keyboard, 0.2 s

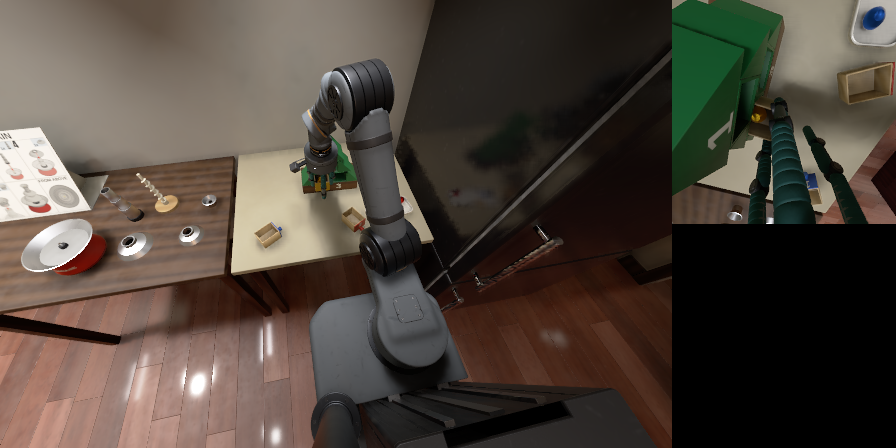R -49 651 588, -2 99 15, 92 8 -37, 63. Camera 1542, 0 84 55, 100 0 0

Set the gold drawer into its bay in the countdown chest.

> a1 w10 x6
